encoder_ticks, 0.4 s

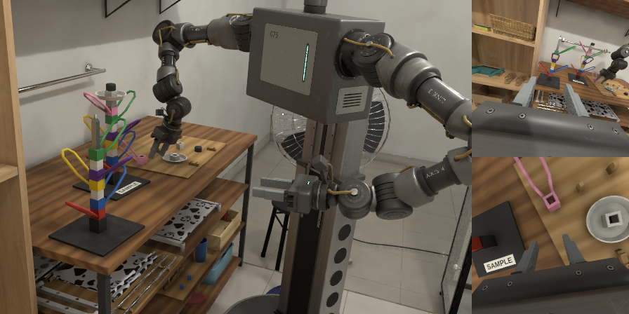R joints 66 76 -122 126 -44 -58 18, 271 -506 77, 22 -33 -92, -93 -36 -10, 47. L joints 40 77 -103 128 32 14 -137, 379 236 267, 57 -82 -8, -82 -57 0, 54. Torso joints 827. Base. Camera 1026 981 703, -57 -75 -35, -81 58 8
2796,2915,654,3487,1543,1383,2252,47,2501,2919,871,3509,2415,2202,493,54,827,0,0,2048

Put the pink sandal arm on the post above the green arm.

2680,2985,604,3451,2083,1298,1634,46,2501,2919,871,3508,2415,2203,494,54,827,0,0,2048
